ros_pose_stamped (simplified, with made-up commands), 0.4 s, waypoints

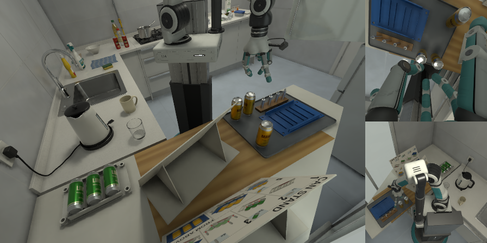R 209 387 268, 5 5 -100, 8 -100 -4, 27, tips 0 -21 147, 112 -36 130, 12 17 146, -13 17 146, -112 -36 130. Camera 942 301 637, -69 -28 -67, -26 96 -13
pose: {position: {x: 0.2089, y: 0.3866, z: 0.2683}, orientation: {x: -0.999, y: -0.039, z: -0.027, w: 0.022}}
gripper: {position: 0.0268}
thumb: {thumb_x: 0.0000, thumb_y: -0.0212, thumb_z: 0.1466}
index: {index_x: 0.1118, index_y: -0.0361, index_z: 0.1302}
middle: {middle_x: 0.0124, middle_y: 0.0174, middle_z: 0.1464}
ring: {ring_x: -0.0129, ring_y: 0.0173, ring_z: 0.1465}
little: {little_x: -0.1121, little_y: -0.0363, little_z: 0.1299}

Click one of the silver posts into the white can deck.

pose: {position: {x: 0.1472, y: 0.4570, z: 0.1908}, orientation: {x: -0.995, y: -0.096, z: -0.002, w: 0.001}}
gripper: {position: 0.0269}
thumb: {thumb_x: 0.0000, thumb_y: -0.0205, thumb_z: 0.1461}
index: {index_x: 0.1135, index_y: -0.0363, index_z: 0.1285}
middle: {middle_x: 0.0123, middle_y: 0.0174, middle_z: 0.1465}
ring: {ring_x: -0.0129, ring_y: 0.0180, ring_z: 0.1466}
little: {little_x: -0.1137, little_y: -0.0368, little_z: 0.1291}
